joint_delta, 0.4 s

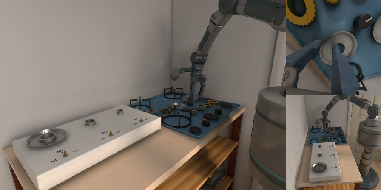R joints 19 63 76 7 39 3, 663 -195 28, 4 7 -100, 45 89 8, 32. Torso joints 317. Base. Camera -122 686 387, 81 -51 -28, -54 -84 -3

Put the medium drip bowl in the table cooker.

R466469494485538550468 B500500500
